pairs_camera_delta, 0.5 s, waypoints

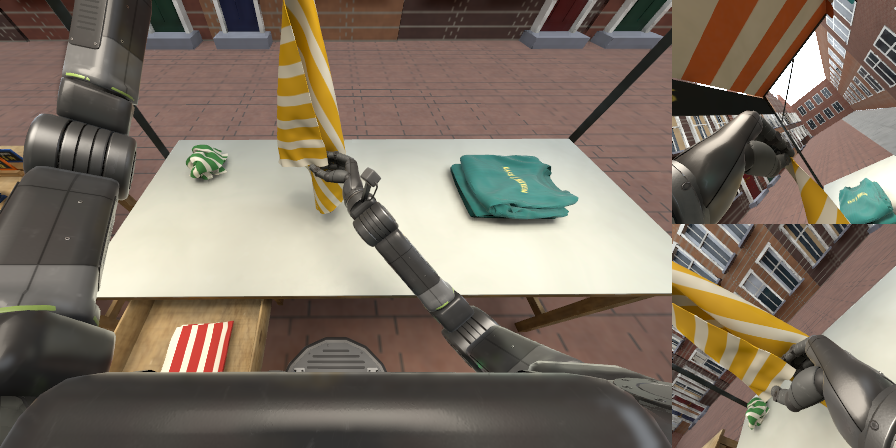R -43 -151 558, -88 -35 32, 47 -72 52, 26, tips 15 27 124, 21 68 126, 4 68 126, -12 67 121, -28 69 109. L -69 -386 320, 86 23 46, -50 54 67, 0, tips 11 -42 124, 21 -46 124, 2 -49 127, -13 -47 122, -27 -49 109. Base. Head 0 54. Camera 1445, 0 -58 -81

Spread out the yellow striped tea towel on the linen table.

R: position x=-3 y=+0 z=+0 rotation rx=-0.1 ry=+4.8 rz=+6.5 grip=-4 thumb thumb_x=+0 thumb_y=+1 thumb_z=+0 index index_x=+0 index_y=-3 index_z=+0 middle middle_x=+0 middle_y=-3 middle_z=-1 ring ring_x=+0 ring_y=-2 ring_z=+0 little little_x=+0 little_y=-1 little_z=+0 | L: position x=+0 y=+0 z=+0 thumb thumb_x=+8 thumb_y=-30 thumb_z=-15 index index_x=-3 index_y=+16 index_z=-8 middle middle_x=+3 middle_y=+11 middle_z=-6 little little_x=+0 little_y=+0 little_z=+0 | base forward=+0 left=+0 turn_left=+0.0 | head pan=-0.1 tilt=+0.0
